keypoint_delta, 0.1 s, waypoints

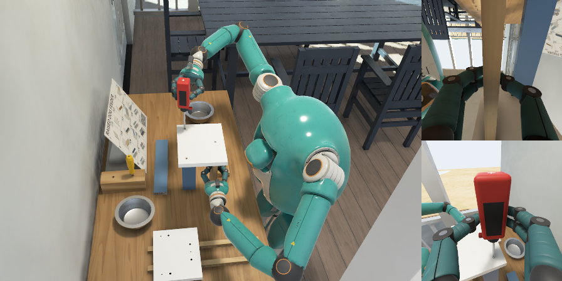R -66 769 1054, -19 15 -97, -98 -1 19, 35, tips 0 -25 143, 12 27 147, -12 27 147. L 51 1051 969, -8 2 100, -100 -3 -8, 11, tips 0 14 145, 12 -14 146, -12 -13 146. Base. Camera 1283, 2 68 73, 100 -4 0

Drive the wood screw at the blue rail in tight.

R499509499487508503516509498t500534483i500468487m500467487 L500499500510501501489500500t500465478i500530483m500529484 B500500500
